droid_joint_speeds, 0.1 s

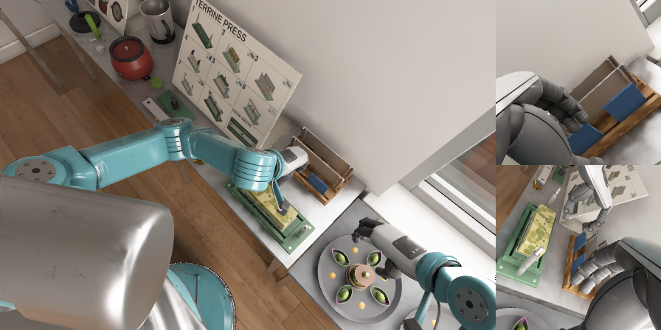R joints 89 64 -57 108 107 -79 -26, 481 -244 203, 0 0 -100, 35 94 0, 55, tips 15 12 124, 24 81 125, 6 82 125. L joints 72 6 -58 111 20 -114 65, 518 -2 137, 9 0 -100, -100 0 -9, 40, tips 15 -19 124, 23 -74 125, 7 -74 125. Torso joints 216. Base. Camera 233 -136 788, 31 31 -90, 73 -68 2

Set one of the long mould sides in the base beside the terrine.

[-0.03, 0.01, -0.01, 0.01, -0.01, 0.03, -0.01, 0.42, 0.000, 0.000, 0.000, 0.000, 0.000, 0.000, 0.000, 0.000, 0.000, 0.43, 0.16, -0.32, -0.60, 0.41, 0.63, 0.15, 0.68, 0.000, -0.060, 0.000, -0.005, 0.060, -0.001, 0.000, 0.064, 0.000, 0.012, 0.000, 0.000, 0.00]
